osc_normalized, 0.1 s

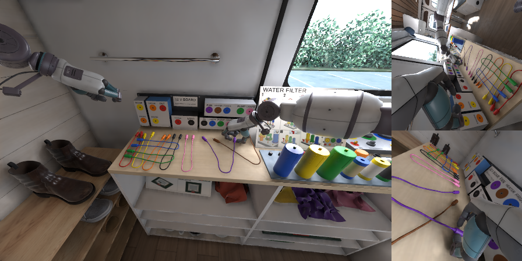R 806 -208 0, 16 -8 -98, 45 89 0, 9, tips 24 37 133, 26 79 134, 9 54 93. L 756 336 254, 65 -6 -76, 8 100 0, 14, tips 24 -34 133, 26 -83 135, 9 -54 93. Base. Head 0 35. Camera 262 0 456, 81 0 -58, 0 -100 0

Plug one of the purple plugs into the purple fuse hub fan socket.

[0.000, 0.000, 0.000, 0.000, 0.000, 0.000, 0.90, 0.000, 0.000, 0.000, 0.000, -0.006, 0.003, 0.000, 0.000, 0.000, 0.000, 0.000, 0.000, 0.000, 0.000, 0.000, 0.77, 0.000, 0.000, 0.000, 0.000, 0.000, 0.000, 0.000, 0.000, 0.000, 0.000, 0.000, 0.000, 0.000, 0.000]
